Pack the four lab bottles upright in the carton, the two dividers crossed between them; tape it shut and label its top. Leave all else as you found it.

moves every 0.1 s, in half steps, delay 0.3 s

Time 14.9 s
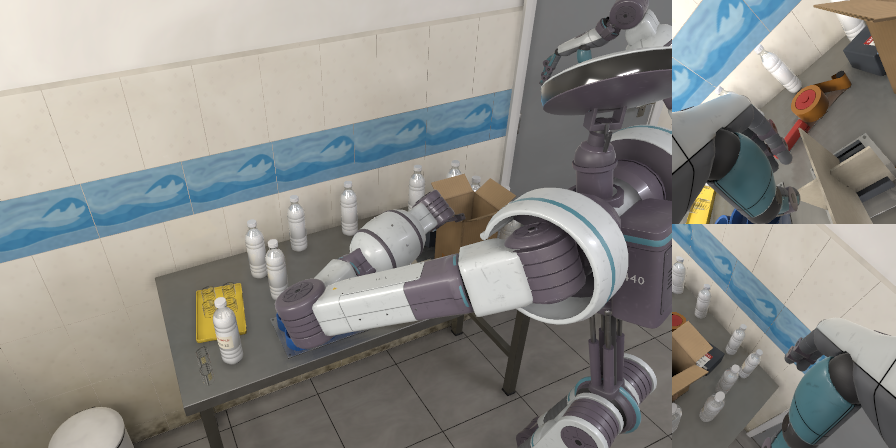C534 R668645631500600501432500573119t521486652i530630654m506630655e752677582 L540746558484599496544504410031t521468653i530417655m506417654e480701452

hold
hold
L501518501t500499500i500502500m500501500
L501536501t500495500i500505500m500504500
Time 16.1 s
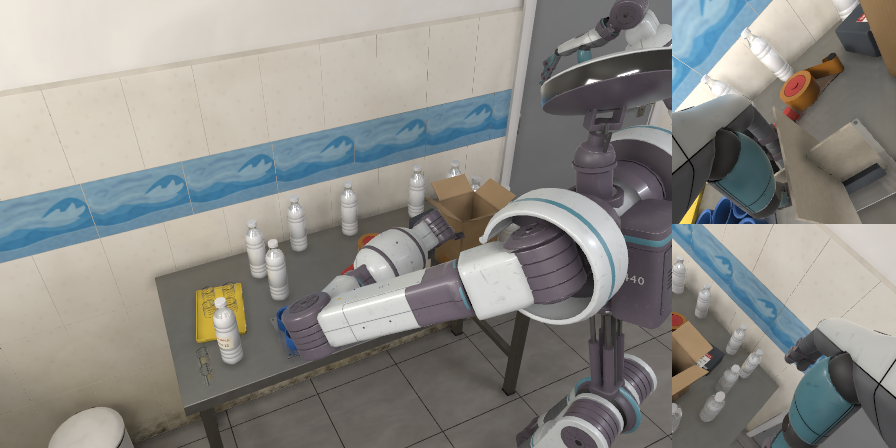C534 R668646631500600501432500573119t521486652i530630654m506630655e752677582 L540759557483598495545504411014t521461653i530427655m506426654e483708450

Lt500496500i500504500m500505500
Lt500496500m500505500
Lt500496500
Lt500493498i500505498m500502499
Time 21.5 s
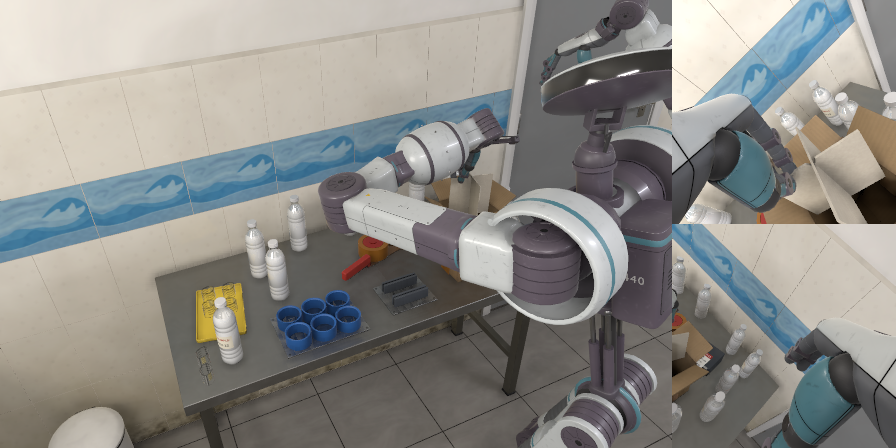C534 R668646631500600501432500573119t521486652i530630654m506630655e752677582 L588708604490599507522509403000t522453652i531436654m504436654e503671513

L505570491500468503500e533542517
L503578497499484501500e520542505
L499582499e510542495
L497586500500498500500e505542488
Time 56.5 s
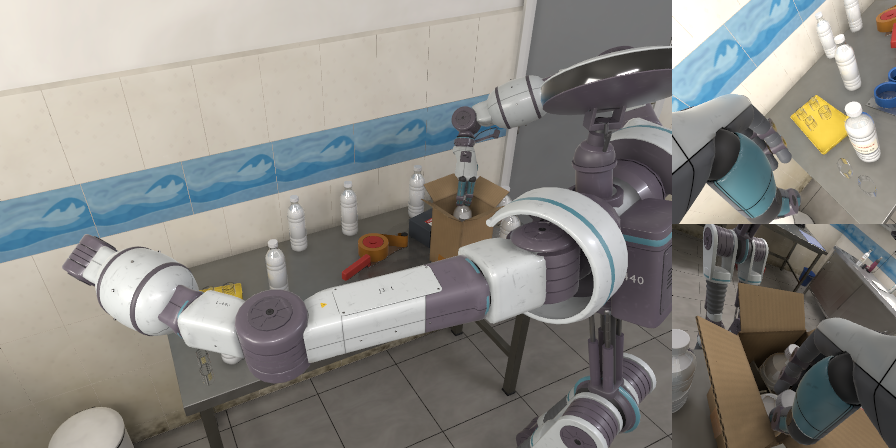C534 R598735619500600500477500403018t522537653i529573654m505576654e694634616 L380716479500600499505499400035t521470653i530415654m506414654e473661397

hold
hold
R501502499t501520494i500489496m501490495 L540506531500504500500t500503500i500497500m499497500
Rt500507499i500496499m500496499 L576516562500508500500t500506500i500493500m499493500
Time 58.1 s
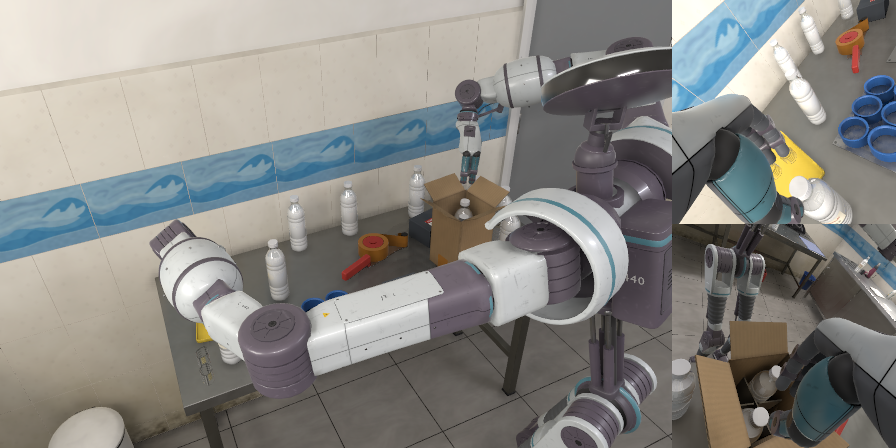C534 R601708623500600501478501402029t521533653i529582654m506582655e702626612 L415728507500600499489499401056t521480653i530404654m506403654e475664393

R567484607501482499500
R563484598501484499500
R541490562503490497500
hold
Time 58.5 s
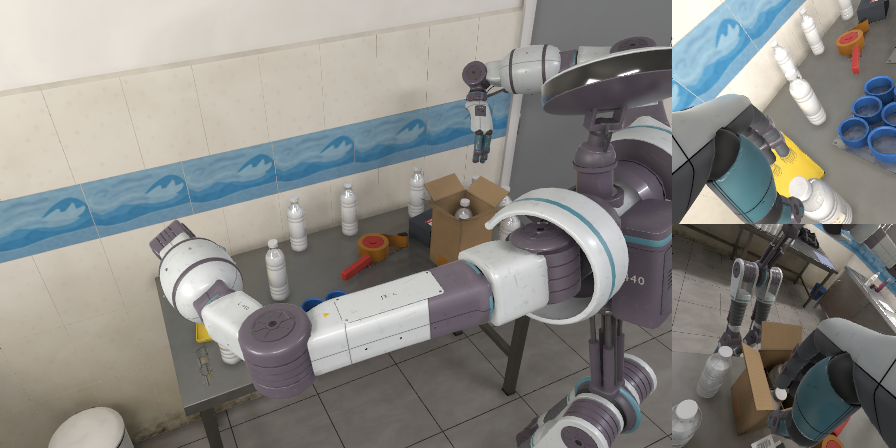C534 R613704642499600499488499401029t521533653i529582654m506582655e702626613 L415728507500600499489499401056t521480653i530404654m506403654e475664393

R500502503
hold
hold
hold
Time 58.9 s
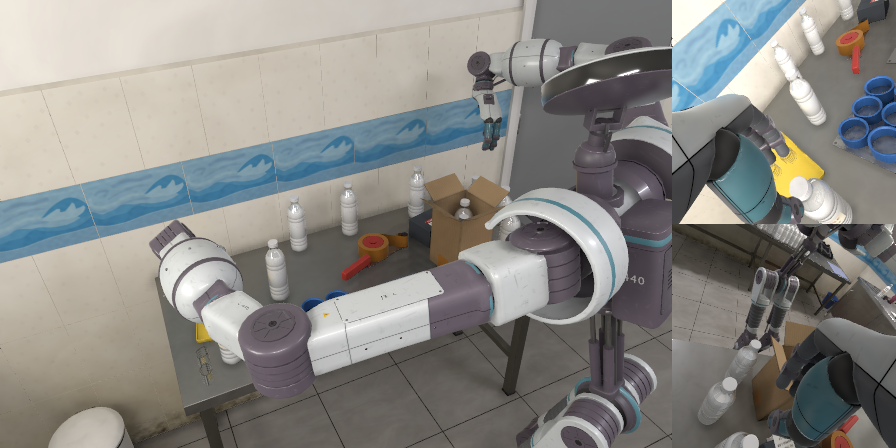C534 R622701655500600500496500400029t521533653i529582654m506582655e700626613 L415728507500600499489499401056t521480653i530404654m506403654e475664393

hold
L501498499
hold
hold
hold
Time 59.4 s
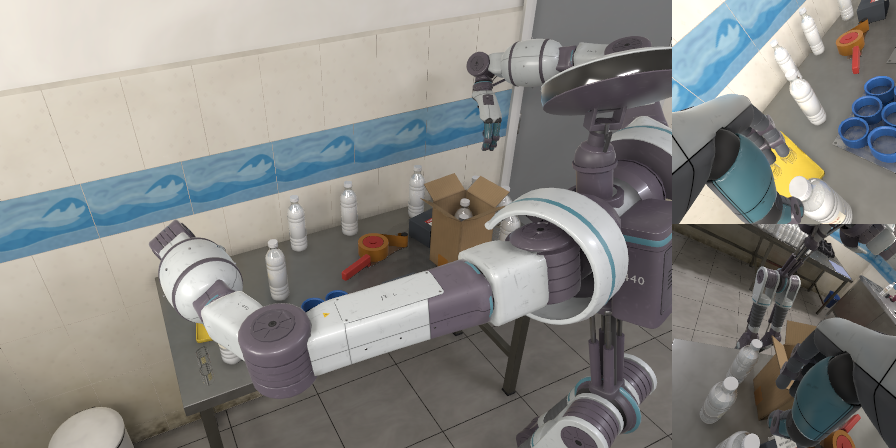C534 R622701656500600500496500400029t521533653i529582654m506582655e699626613 L415728507500600499489499401056t521480653i530404654m506403654e475664393

L500516500t500497500i500501500m500501500
L501534499t500494500i500505500m500504500
L501542499
L500538500t500496500i500504500m500504500
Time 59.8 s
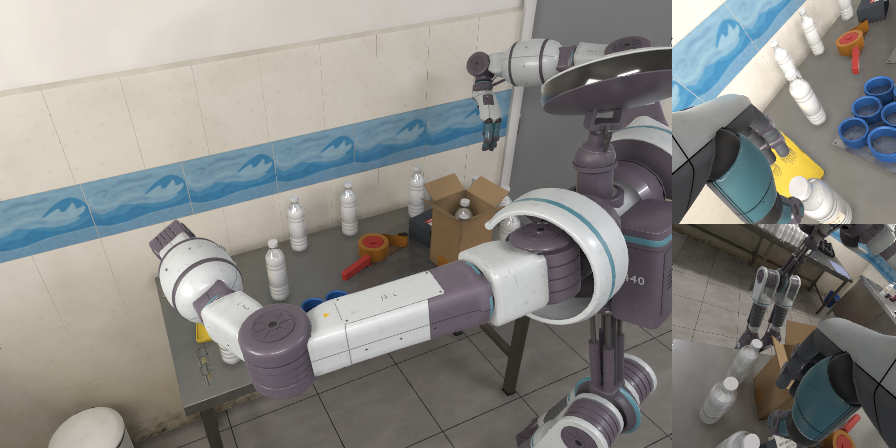C534 R622701655500600501496501400029t521533653i529582654m506582655e699626613 L415729507500600500489500401055t521480653i530404654m506404654e475664392

L500536500t500497500i500504500m500504500
L500534500t500497500i500504500m500504500
L500520500t500497500i500504500m500504500
L501508501t500497500i500504500m500504500
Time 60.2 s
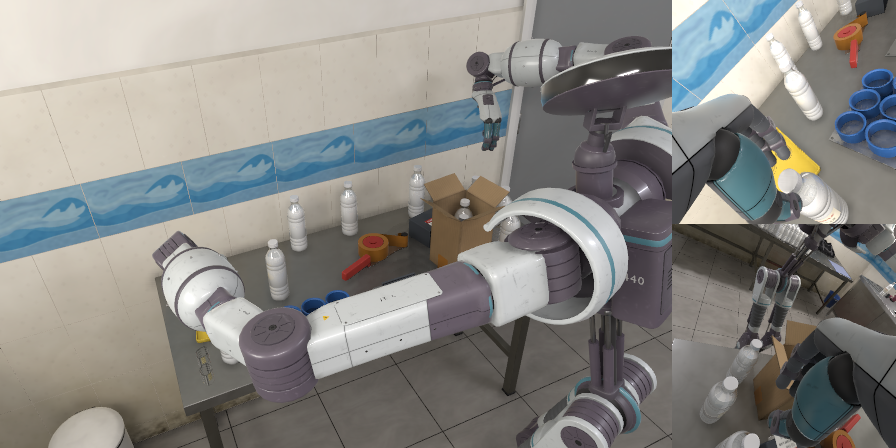C534 R621701655500600501496501400029t521533653i529582654m506582655e699626613 L415738507500600499489499401044t521474653i530410654m506409654e475667393

Lt500497500i500504500m500504500
Lt500497500i500504500m500504500
Lt500496500i500504500m500504500
Lt500496500i500504500m500504500
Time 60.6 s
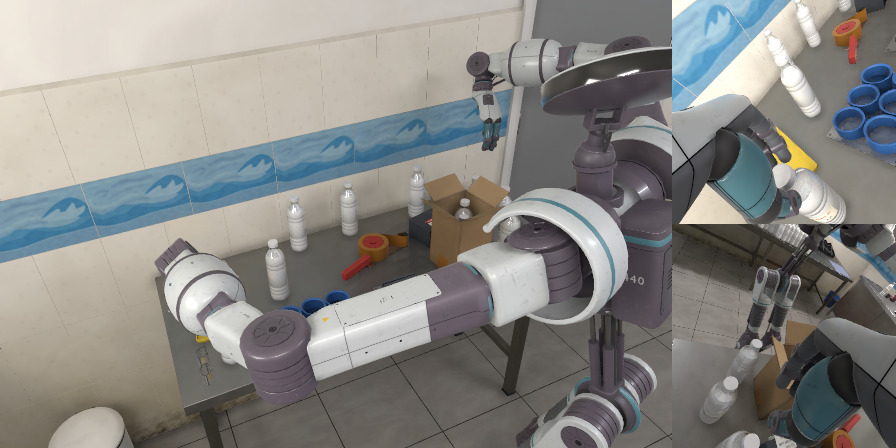C534 R621701656500600501496501400029t521533653i529582654m506582655e699626613 L415740507500600499489499401037t522471653i530415654m506413654e475668393

Lt500501500i500504500m500504500
L500500500i500504500m500504500
Li500504500m500504500
Li500504500m500504500
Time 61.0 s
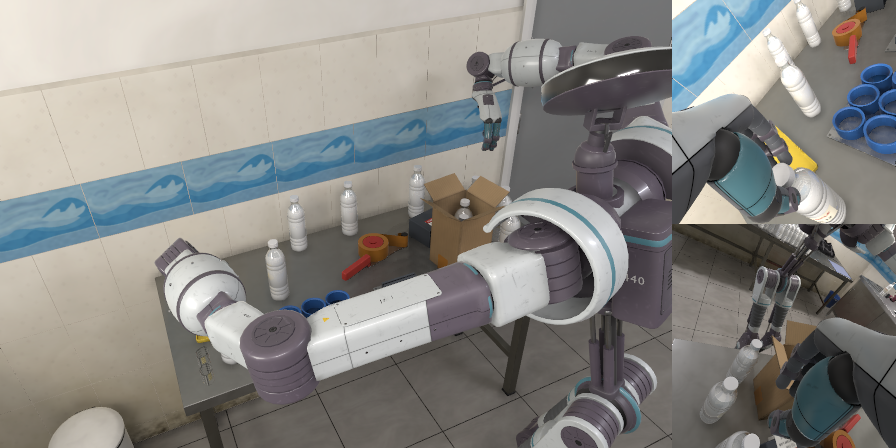C534 R621701655500600501496501400029t521533653i529582654m506582655e699626613 L415740507500600499489499401028t522468653i530420654m506419654e475668393

Li500504500m500504500
Li500499500m500504500
Li500499500m500504501
Lm500504501
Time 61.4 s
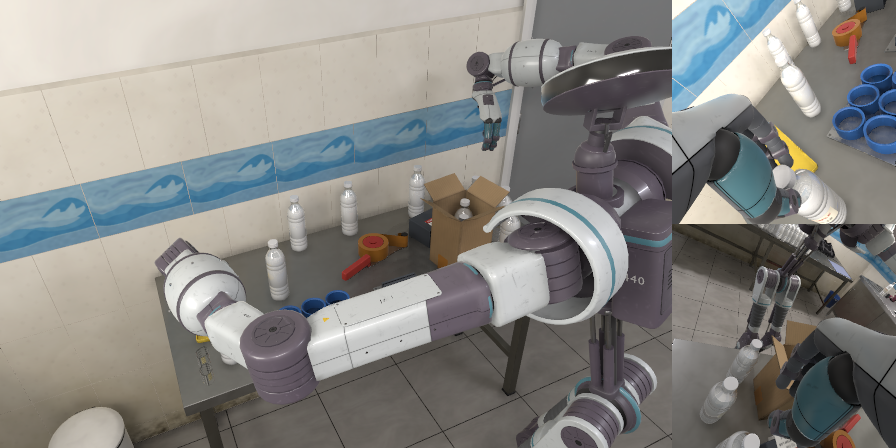C534 R622701655500600501496501400029t521533653i529582654m506582655e699626613 L415740507500600499489499401026t521471653i530424655m506424654e475668393

Lm500505500
Lt500492499i500504499m500502499
L500492500t501484497i500509497m500503497
L500480500t501477495i500513496m500505497
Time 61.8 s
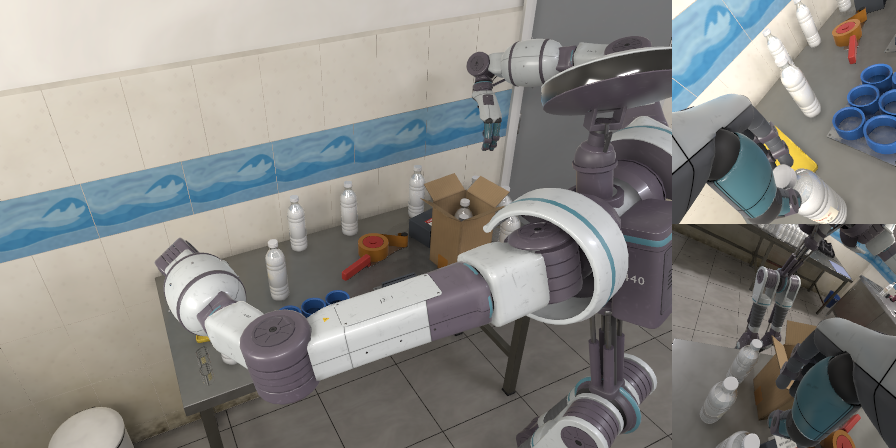C534 R622701655500600501496501400029t521533653i529582654m506582655e699626613 L415740507500600499489499401025t522471653i530423655m506428655e475668393

L500464500i500513496m501506497e500484497
L501450501t502478494i499515495m501507497e500478497
L510436504501502499500t502476492i499518493m501508496e499478499
L517432508500504500500t503473491i499519493m500509496
L529424516500506500500
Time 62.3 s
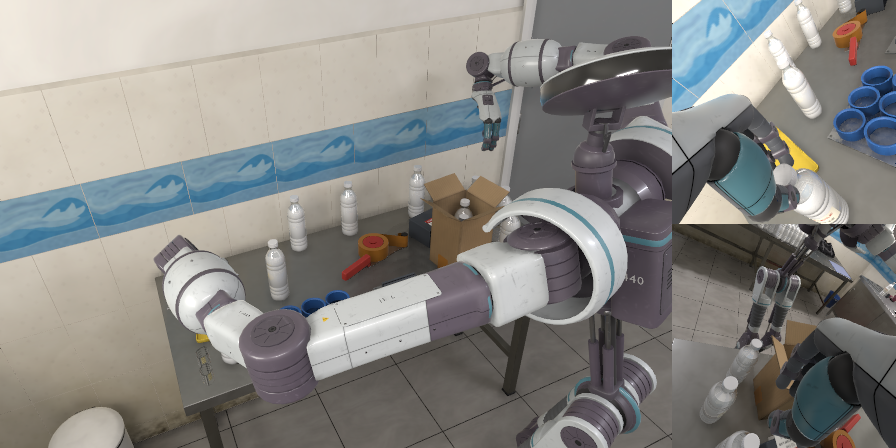C534 R621701656500600501496501400029t521533653i529582654m506582655e699626613 L415736507500600499489499401019t521466653i530424655m506428654e475666392

L542420525500508500500
L557426533500510500500
L570430539500512500500
L586438548500514497500e494482516
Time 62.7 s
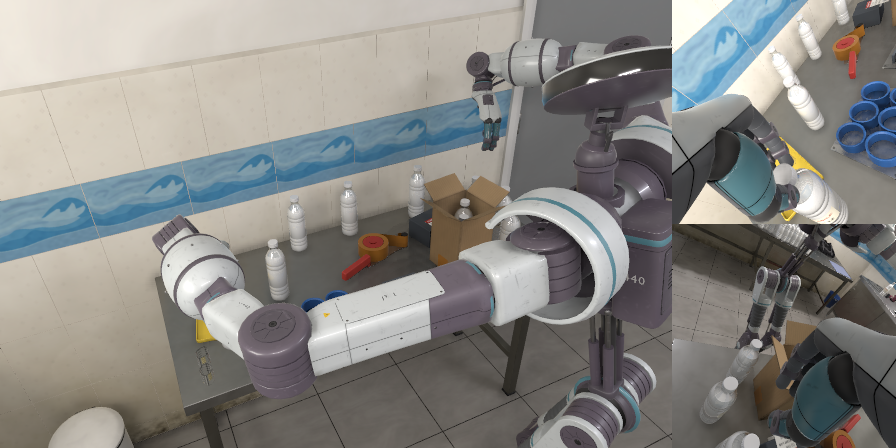C534 R621701655500600501496501400029t521533653i529582654m506582655e699626613 L420721509500600500486500401019t521465653i530424655m505429654e475662392

L596442555500516497500e491482522
L603450562501518499500e490486529
L608454563501520499500e489490536
L608452563501520499500e489490542
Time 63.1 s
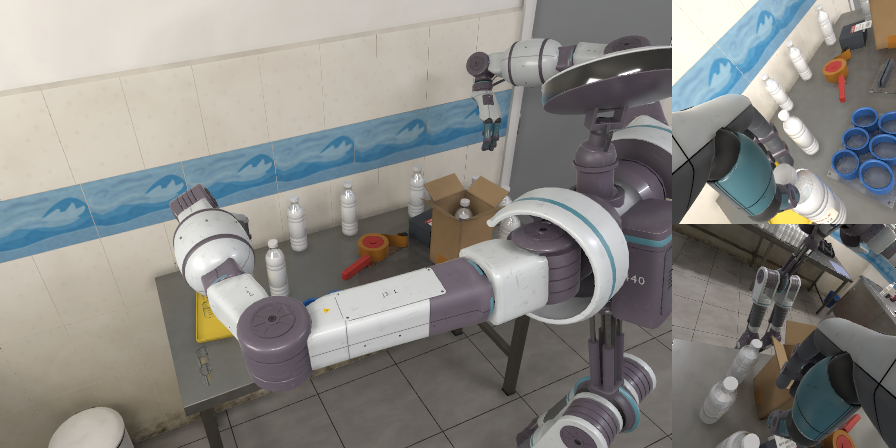C534 R621701655500600501496501400029t521533653i529582654m506582655e699626613 L435708519500600500477500403019t521465653i530424655m505429654e474658394

L609454562500520497500e488490549
L608454563500520497500e488488557
L609454564500520500500e489488563
L609452564500518500500e489486566
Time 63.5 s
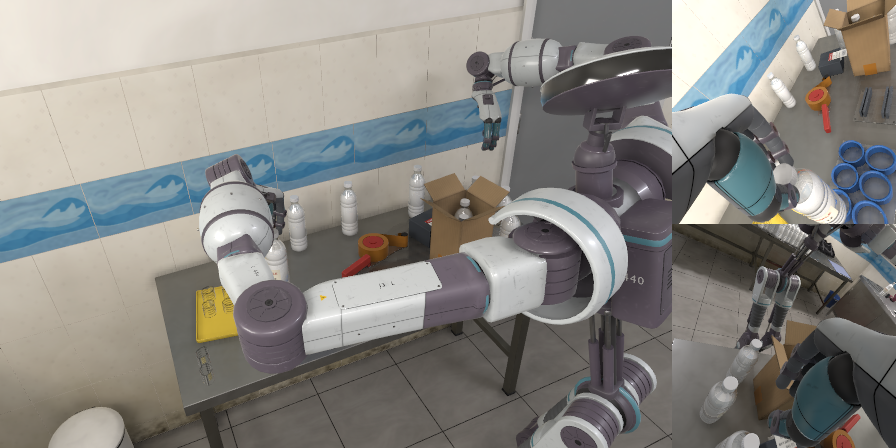C534 R621701656500600500496501400029t521533653i529582654m506582655e699626613 L458698532500600501463501407019t521465653i530424655m505429654e471656403

L610456563501518499500e491486573
L608456563501520499500e492486577
L608450563501520499500e495480582
L609454562500520497500e498480588
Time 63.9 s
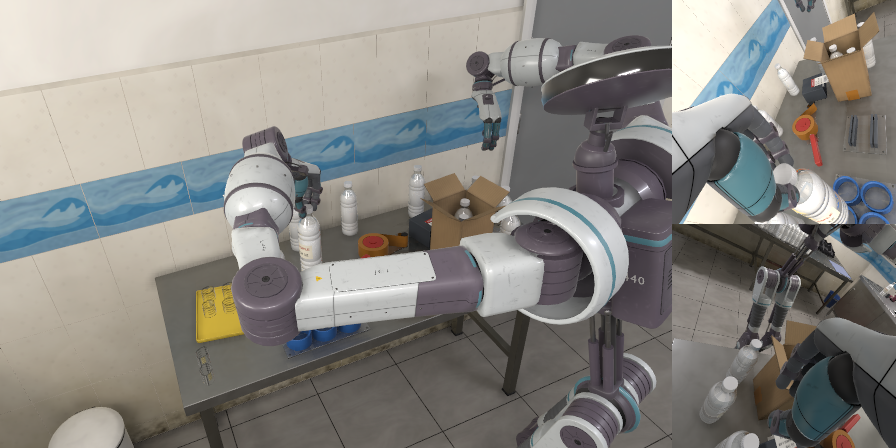C534 R621702655500600500496500400029t521533653i529582654m506582655e699626614 L481689546501600500451501413019t521465653i530424655m505429654e469654417

L608454563501520499500e503480592
L609454564501518499500e509478594
L610456563501518499500e513478599
L610458563501520499500e517476603
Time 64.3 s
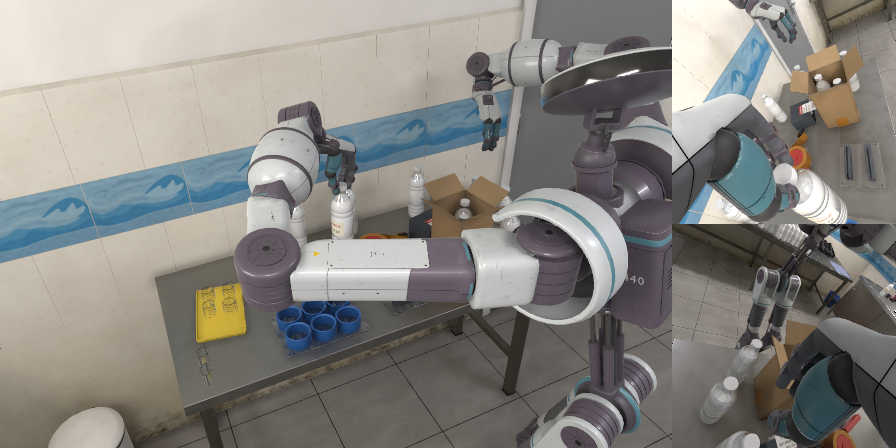C534 R621701655500600501496501400029t521533653i529582654m506582655e699626613 L503679560502600501438502421019t521465653i530424655m505429654e468649435

L610464563500520500500e522478604
L611468566500518500500e528478606
L611468566501518499500e535478605
L612476564501520499500e540484604
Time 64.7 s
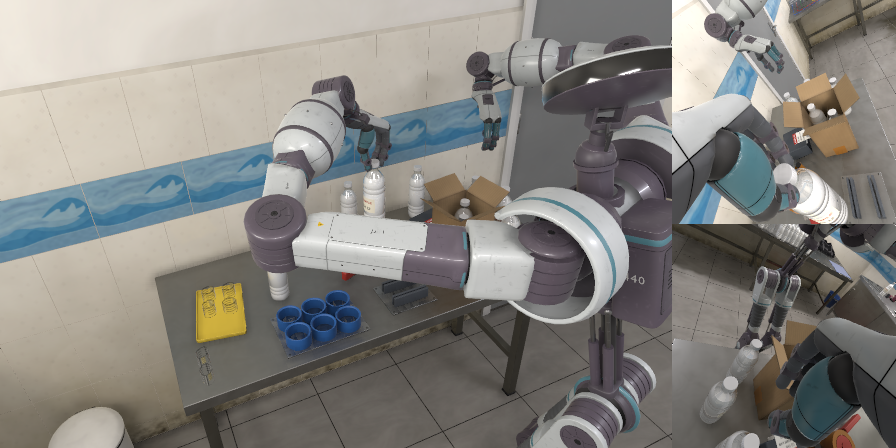C534 R621701656500600501496501400029t521533653i529582654m506582655e699626613 L524672572502600501429502429019t521465653i530424655m505429654e471645451

L612482564503520500500e547486605
L613488566503520500500e553490605
L613492566501518499500e558492602
L603496559501516499500e557494592
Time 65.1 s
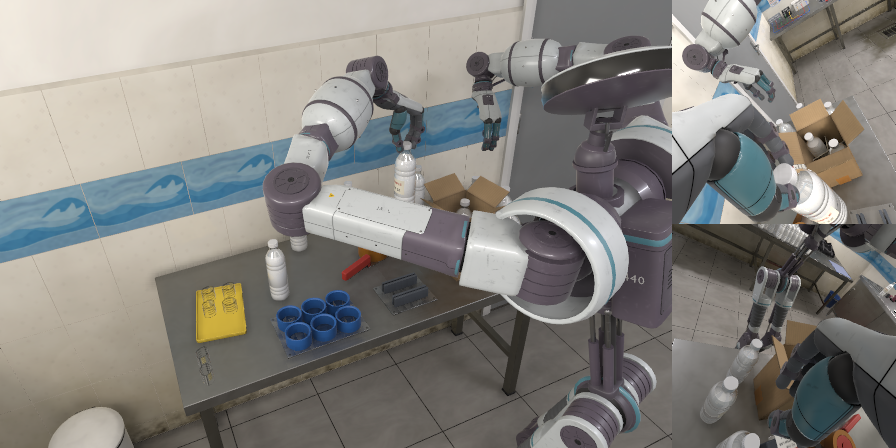C534 R621701656500600501496501400029t521533653i529582654m506582655e699626613 L550666588503600501419502442019t521465653i530424655m505429654e480641480

L590500553501516499500e555496580
L573500542503512500500e548498563
L560498533503510500500e542498549
L544498523503508500500e531498537
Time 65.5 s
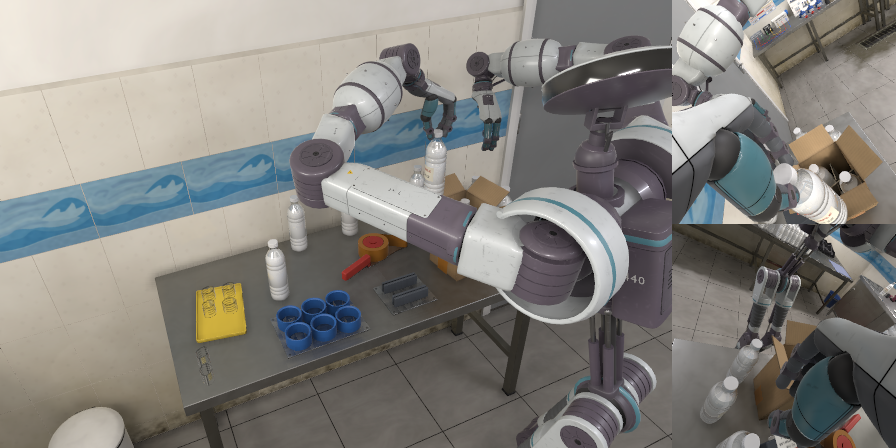C534 R621701656500600501496501400029t521533653i529582654m506582655e699626613 L570665600503600501413503452019t521465653i530424655m505429654e490639496

L531502517500506500500
L516496509
hold
hold
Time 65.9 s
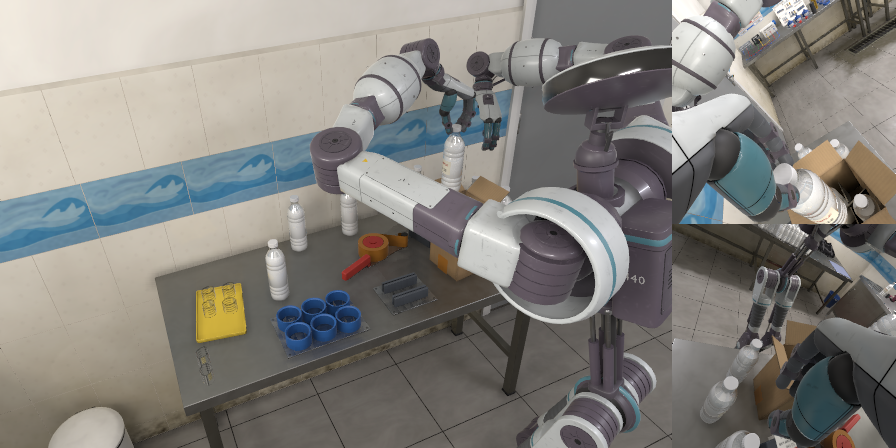C534 R622702655500600500496500400029t521533653i529582654m506582655e699626614 L585666608503600501409503460019t521465653i530424655m505429654e500639510

hold
hold
hold
hold
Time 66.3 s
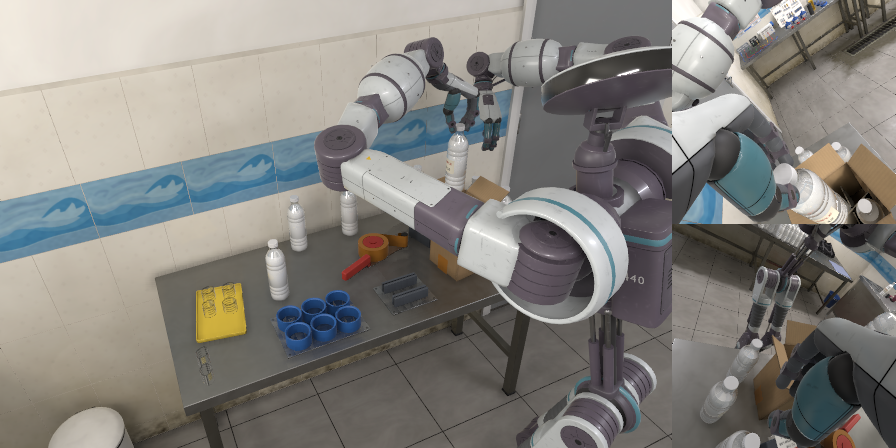C534 R622701656500600500496500400029t521533653i529582654m506582655e699626613 L586666609503600501408503460019t521465653i530424655m505429654e500639510

hold
L500508500i499520492m501507496
L499522501
L499540504500500503500
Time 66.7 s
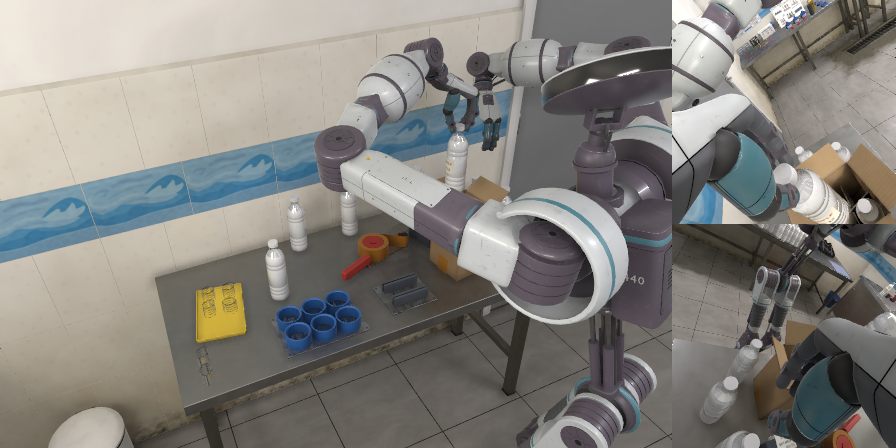C534 R621701656500600500496500400029t521533653i529582654m506582655e699626613 L586666609503600501408503460019t521465653i530424655m505429654e500639510

L499552504e499522501
L499558504499502501500e497526500
L497560503e497530500
L496558502500500503500e497528497
